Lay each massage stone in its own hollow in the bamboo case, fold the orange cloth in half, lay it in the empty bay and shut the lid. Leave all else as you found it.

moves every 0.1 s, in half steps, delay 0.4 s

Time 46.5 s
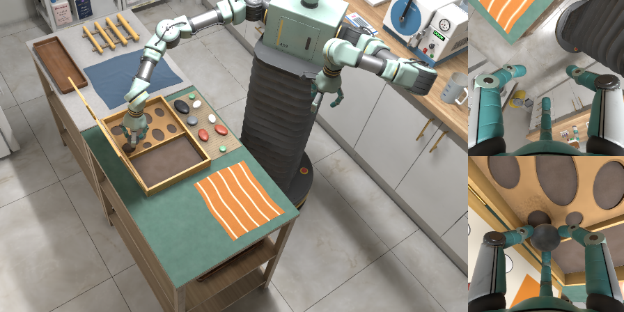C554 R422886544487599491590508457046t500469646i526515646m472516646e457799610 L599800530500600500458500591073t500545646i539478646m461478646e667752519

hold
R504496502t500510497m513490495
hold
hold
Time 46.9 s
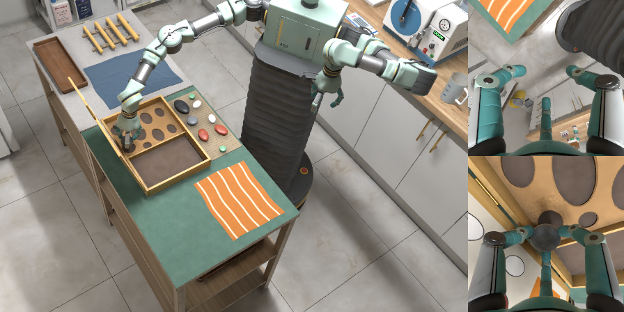C554 R417886544487599491590508457046t500469646i526515646m472516646e460802606 L599800530500600500458500591073t500545646i539478646m461478646e667752519

hold
R506494502
hold
hold
hold
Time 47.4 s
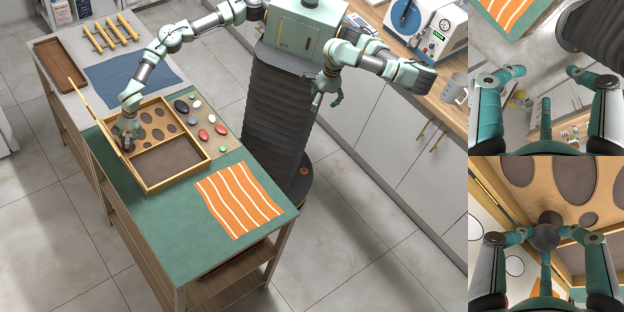C554 R418887544486599490590508457046t500469646i526515646m472516646e460802606 L599800530500600500458500591073t500545646i539478646m461478646e667752519

R508510506
R510526508500500502500
R512536510
R510536506
R506526504
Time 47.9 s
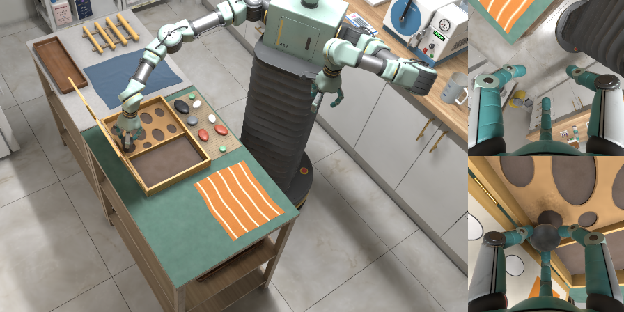C554 R418886544486599490590508457046t500469646i526515646m472516646e459802606 L599800530500600500458500591073t500545646i539478646m461478646e667752519

R504520504t500508497i492495497m510493496
R504510502t500503499i497498499m504498499
Rt500499500i501500500m499500500
Rt500498500i502501500m498501500
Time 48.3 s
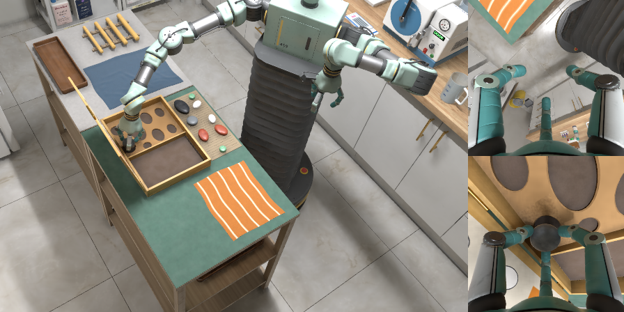C554 R419892544485598490590509457046t500469646i526515646m472516646e460805606 L599800530500600500458500591073t500545646i539478646m461478646e667752519

Rt500497500i503502500m497501500
Rt500497500i503502500
Rt500497500i503502500m498501500
Ri503501500m499501500
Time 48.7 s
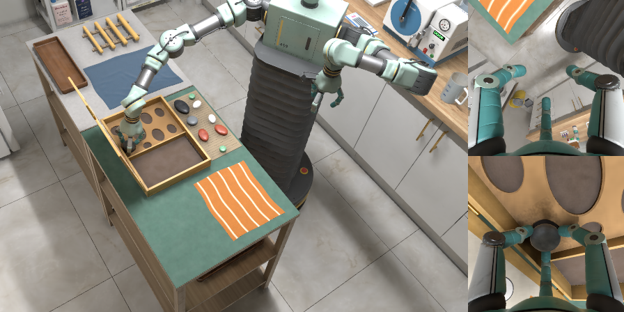C554 R419895544486598490590509457048t500468646i527516646m471516646e461807605 L599800530500600500458500591073t500545646i539478646m461478646e667752519

R504492504
R514468510
R529444521500500498500t500496500i504503500m496503500
R561438540502502496500
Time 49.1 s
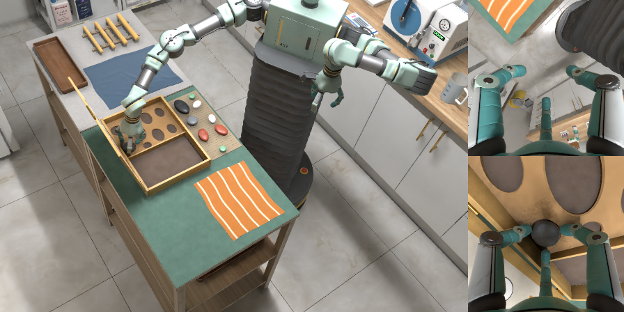C554 R419895544485598490590509457055t500464646i530518646m469518646e461807605 L599800530500600500458500591073t500545646i539478646m461478646e667752519

R588448559504500494500m497502500
R609466572506500492500
R617478576506500492500t500499500
R619488576506500492500
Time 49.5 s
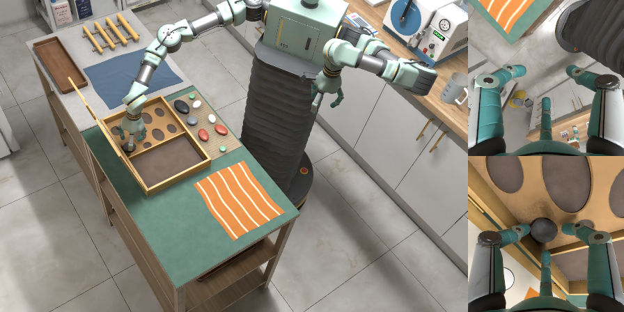C554 R421890546486599490590509457061t500461646i533519646m467519646e459804609 L599800530500600500458500591073t500545646i539478646m461478646e667752519

R619494576506500490500
R619498576504500490500e490488546
R619498576504500490500
R619496576506500492500
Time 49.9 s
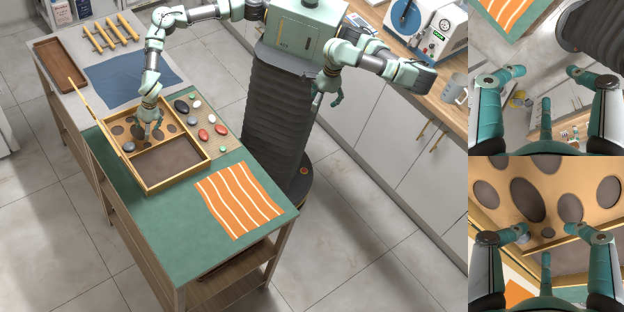C554 R439885558489599493590507457065t500459646i535521646m465520646e452795623 L599800530500600500458500591073t500545646i539478646m461478646e667752519

R619498576506500492500
R617504576506500492500
R609514572504500492500
R588526557504500492500
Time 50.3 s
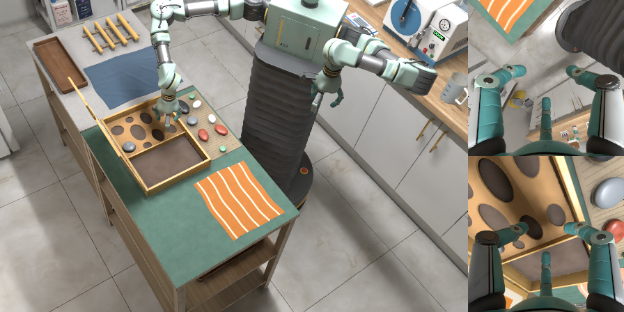C554 R459884570494600496590504457065t500459646i535521646m465520646e450792633 L599800530500600500458500591073t500545646i539478646m461478646e667752519

R561536540
R533530521
hold
hold
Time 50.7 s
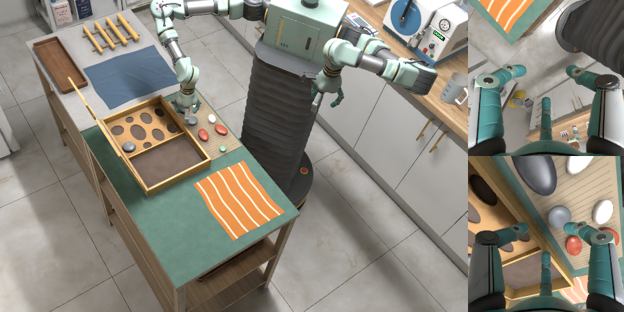C554 R478886583498600499590501457065t500459646i535521646m465520646e450794638 L599800530500600500458500591073t500545646i539478646m461478646e667752519

hold
hold
hold
hold
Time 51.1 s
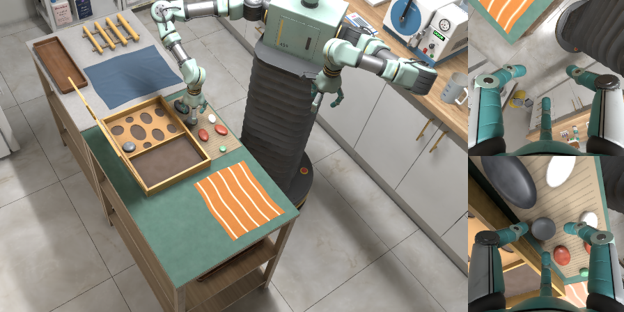C554 R484891587500600500590500457065t500459646i535521646m465520646e450798638 L599800530500600500458500591073t500545646i539478646m461478646e667752519

R500500500
R498500500
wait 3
R502512502
R500526502
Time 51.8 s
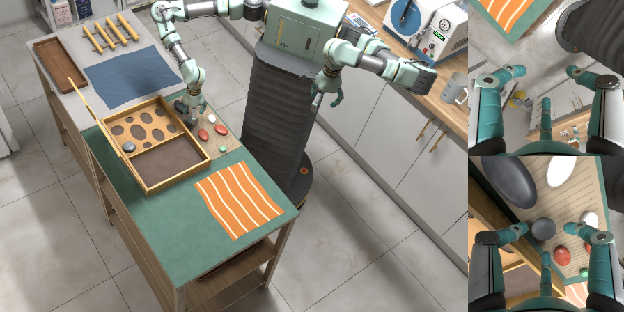C554 R484891586500600500590500457065t500459646i535521646m465520646e450798638 L599800530500600500458500591073t500545646i539478646m461478646e667752519

R500534502e505514480
R498532502500500500500
R498526502
R500520502
hold
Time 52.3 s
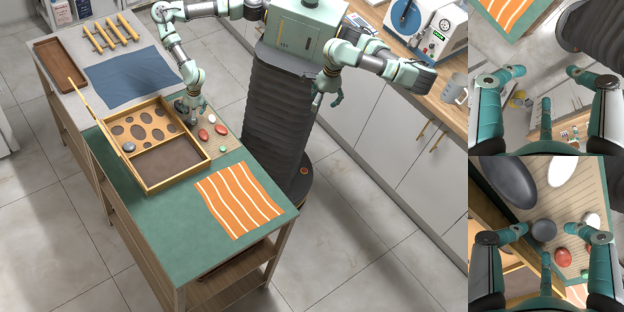C554 R483893587500600500590500457065t500459646i535521646m465520646e450799638 L599800530500600500458500591073t500545646i539478646m461478646e667752519

hold
hold
Rt500504500i497498500m503498500
Rt500511500i491494500m510494500
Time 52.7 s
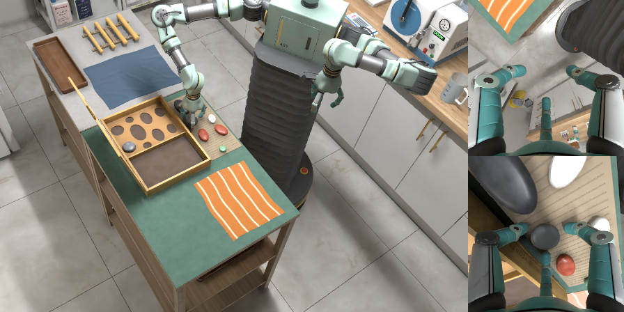C554 R483898587500600500590500457065t500459646i535521646m465520646e451801636 L599800530500600500458500591073t500545646i539478646m461478646e667752519

Rt500511500i491494500
Rt500503499i497498499m504498499
R502498502t500504498i494497498m507496497
Rt500508497i490494496m512493495
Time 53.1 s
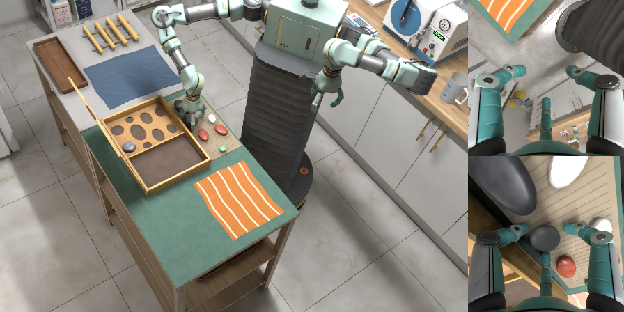C554 R483899587500600500590500457062t500461646i534520646m466519646e451801636 L599800530500600500458500591073t500545646i539478646m461478646e667752519

R502492502t500509498i489494497m512493496
R500466500t500510498i489494497m512492496
R494436498
R474414493500500502500
R448408490498500504500m512492496
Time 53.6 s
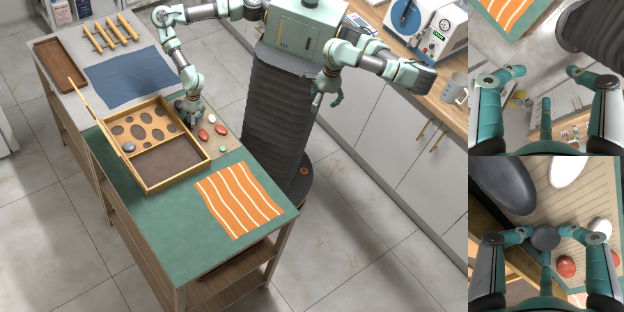C554 R483899587500600500590500457046t500468646i527515645m473516646e451801636 L599800530500600500458500591073t500545646i539478646m461478646e667752519

R417430481498500506500t500509497
R391456476496500506500
R375480472496500506500e498478512
R369490469496500508500
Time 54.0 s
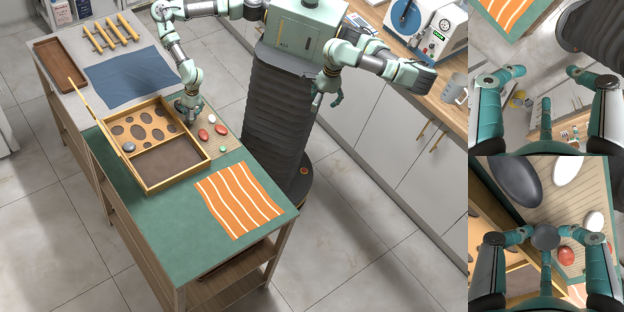C554 R480889586499600500590501457046t500469646i526515646m473516646e450797639 L599800530500600500458500591073t500545646i539478646m461478646e667752519

R369496469496500508500
R371496469494500508500
R371496469494500508500
R371496469494500510500
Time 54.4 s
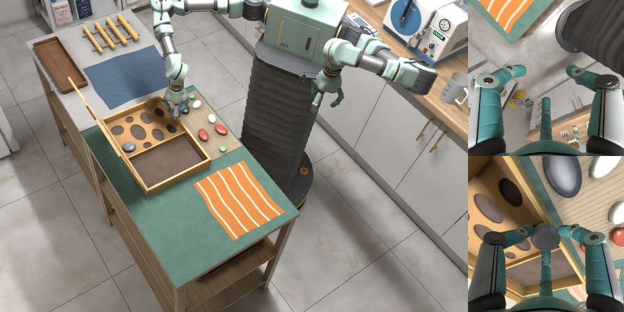C554 R462882581496600498590502457046t500469646i526515646m473516646e449792644 L599800530500600500458500591073t500545646i539478646m461478646e667752519

R371498469496500510500
R371500469496500510500
R373506469494500508500i489493496
R379510474494500508500
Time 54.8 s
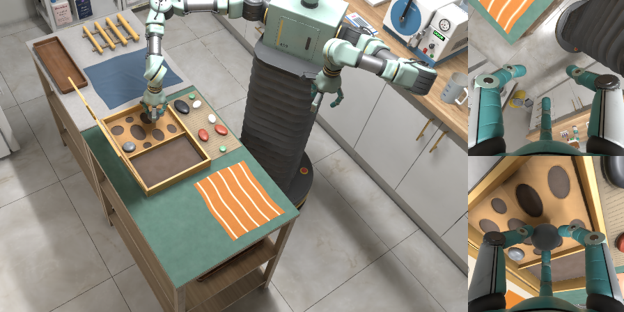C554 R439882576493600495590504457046t500469646i526515646m473516646e449791642 L599800530500600500458500591073t500545646i539478646m461478646e667752519

R397510476
R419510483498500506500
R452504490
R480500497
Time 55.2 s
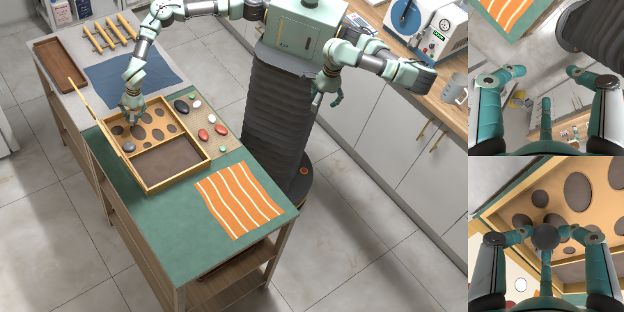C554 R417884570489599492590507457046t500469646i526515646m473516646e450794635 L599800530500600500458500591073t500545646i539478646m461478646e667752519

hold
hold
hold
hold
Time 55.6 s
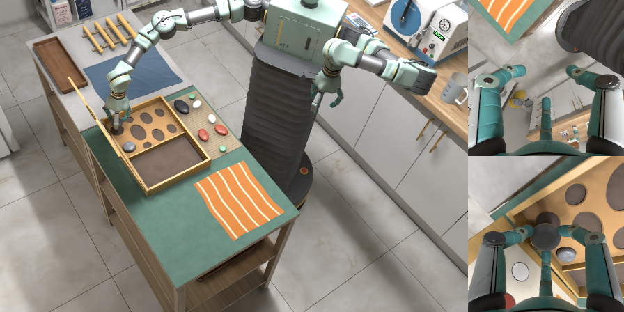C554 R403886567486599491590508457046t500469646i526515646m473516646e453799624 L599800530500600500458500591073t500545646i539478646m461478646e667752519

hold
hold
R506494500
hold
hold
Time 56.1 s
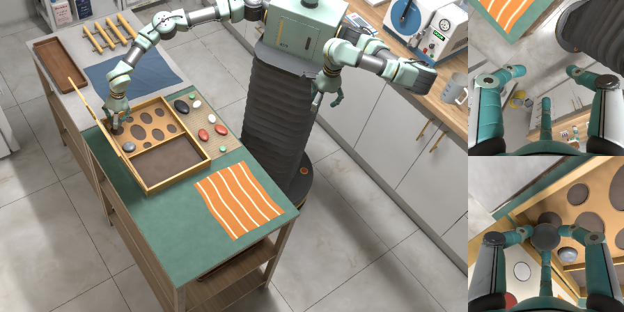C554 R403886567486599491590509457046t500469646i526515646m473516646e453800623 L599800530500600500458500591073t500545646i539478646m461478646e667752519

hold
R506512502m511491496
R506530504498500500500
R508540502
R506538502
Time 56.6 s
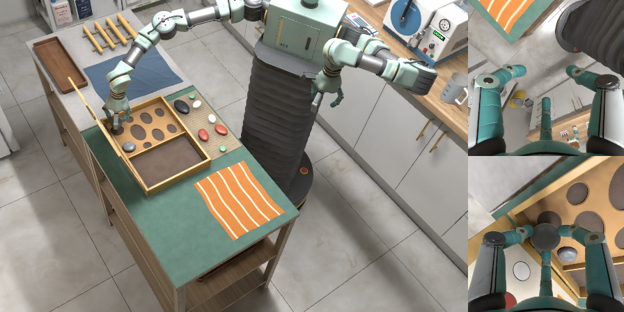C554 R403886567486599491590509457046t500469646i526515646m473516646e453800623 L599800530500600500458500591073t500545646i539478646m461478646e667752519

R506528502
R504520502t500507498i492495497m509494497
R504510502t500503499i497498499m503498499
Rt500499500i501500500m499500500
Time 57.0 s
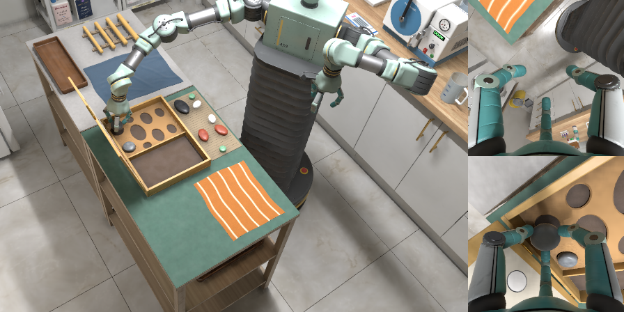C554 R403891567486599490590508457046t500469646i526515645m472515646e454803622 L599800530500600500458500591073t500545646i539478646m461478646e667752519

Rt500498500i502501500m498501500
Rt500497500i503502500m497502500
Rt500497500i503502500
Rt500497500i503502500
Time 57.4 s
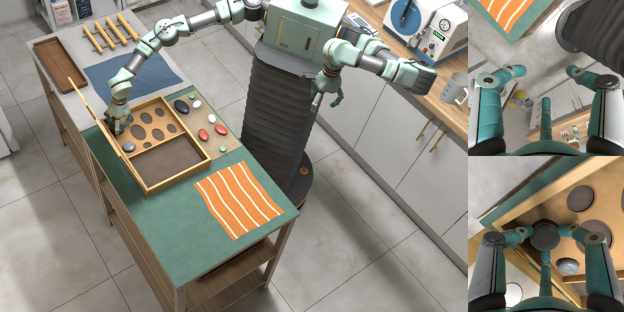C554 R403895567486599490590508457047t500468646i526515646m472516646e455806620 L599800530500600500458500591073t500545646i539478646m461478646e667752519

Ri502502501m499501500
R506492502t500501500i500500501m501500500
R516472509t500505499i495497499m506497499
R531450517500502500500t500501500i499500500m501500500
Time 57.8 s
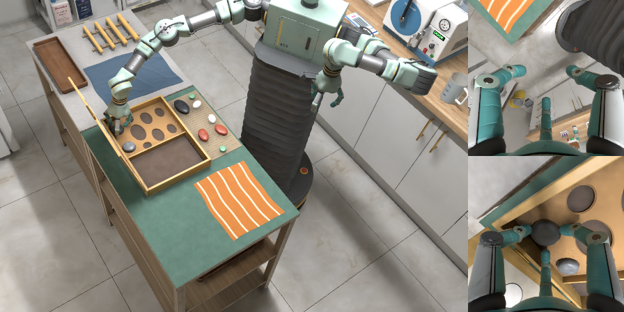C554 R403895567486598490590508457054t500464646i530517646m469517646e455806620 L599800530500600500458500591073t500545646i539478646m461478646e667752519

R559442532502502498500i501501500
R588448545502504496500e475438583
R608464556504504494500
R616476560504504494500
R620486560504504492500
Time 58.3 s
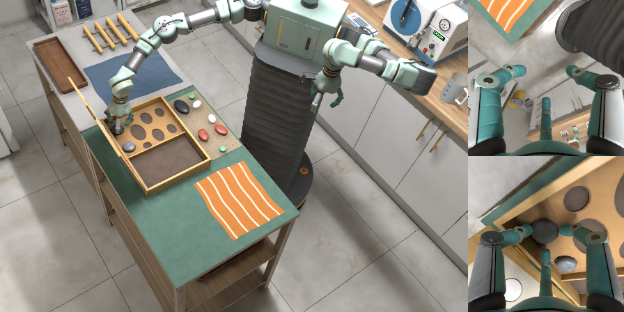C554 R405892568486598490590509456050t500466646i528516646m472516646e453803624 L599800530500600500458500591073t500545646i539478646m461478646e667752519

R620492560504504492500
R620494560504502492500
R618496560504502492500
R618496560504502492500
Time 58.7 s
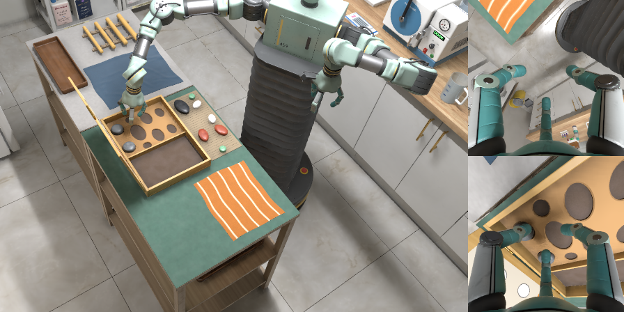C554 R421885576488599492589507455054t500465646i530518646m470517646e449793640 L599800530500600500458500591073t500545646i539478646m461478646e667752519

R618498560504504492500
R618498560504504494500
R618502560504504494500
R618508560504504494500e501504518
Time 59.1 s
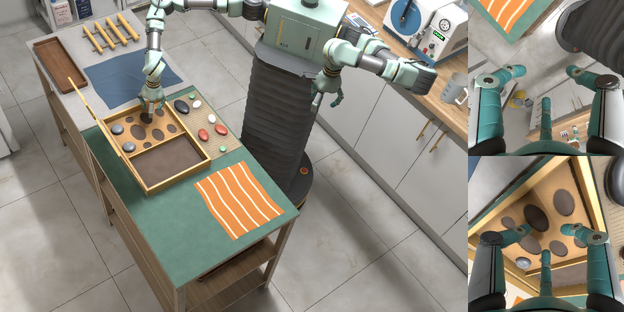C554 R441885586491599494588505453054t500465646i530518646m470517646e449791652 L599800530500600500458500591073t500545646i539478646m461478646e667752519

R616514560504504492500e502508506
R614520558e500512498
R608526556502502492500
R592526547502502494500
